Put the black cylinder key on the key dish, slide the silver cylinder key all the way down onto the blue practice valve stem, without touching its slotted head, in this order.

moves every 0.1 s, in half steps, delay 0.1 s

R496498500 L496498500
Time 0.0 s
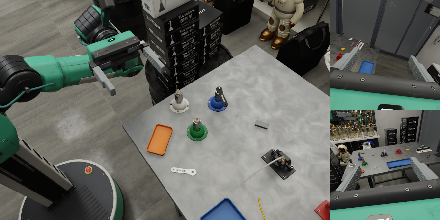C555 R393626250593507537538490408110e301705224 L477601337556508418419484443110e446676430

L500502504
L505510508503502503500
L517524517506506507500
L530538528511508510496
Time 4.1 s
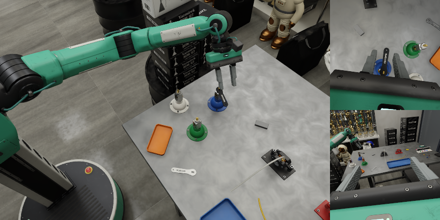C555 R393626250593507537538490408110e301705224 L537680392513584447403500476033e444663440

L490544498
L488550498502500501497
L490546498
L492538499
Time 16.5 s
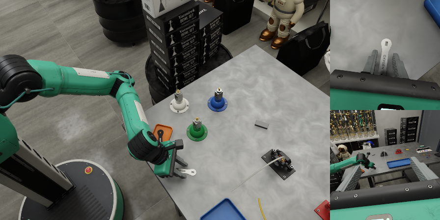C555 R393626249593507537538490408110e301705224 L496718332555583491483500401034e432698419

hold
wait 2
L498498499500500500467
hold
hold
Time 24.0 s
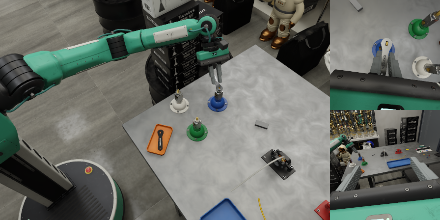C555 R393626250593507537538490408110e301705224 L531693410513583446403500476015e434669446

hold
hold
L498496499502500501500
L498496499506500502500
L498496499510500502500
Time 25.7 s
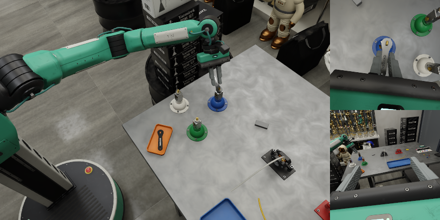C555 R392626250593507537538490408110e301705224 L531695410512587452403500476015e434667447

L498502499500500500521
hold
hold
hold
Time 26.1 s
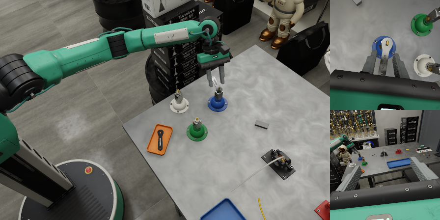C555 R393626250593507537538490408110e301705224 L531696410512587452403500476036e434667447

L496492500
L496488500
L497478503
L495462507
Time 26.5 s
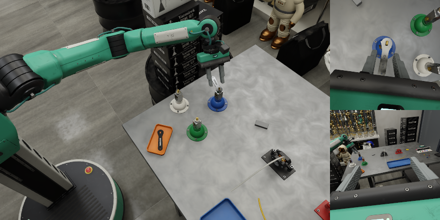C555 R393626250593507537538490408110e301705224 L531694410512587452403500476036e434667447

L493446512
L491432518
L490426522
L492430521
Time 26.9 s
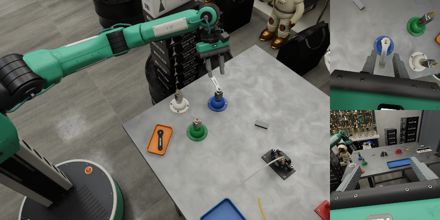C555 R393626250593507537538490408110e301705224 L530683413512587452403500476036e435664447

L494446517
L494462511
L495478507
L495490502
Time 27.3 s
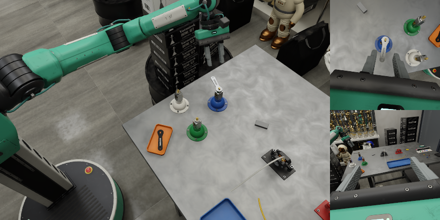C555 R393626250593507537538490408110e301705224 L530673416512587452403500476036e437660448

hold
hold
L497498501
hold
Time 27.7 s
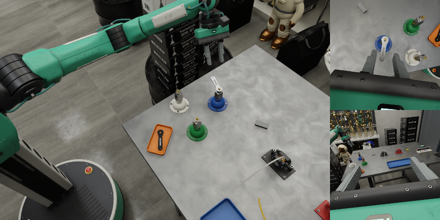C555 R393626250593507537538490408110e301705224 L529672416512587452403500476036e437660448

hold
hold
hold
hold
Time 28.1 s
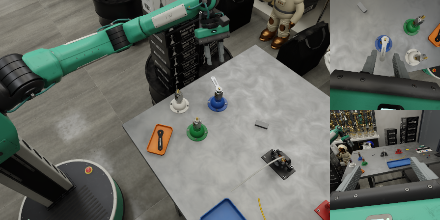C555 R393626250593507537538490408110e301705224 L529672417512587452403500476036e437660448

done
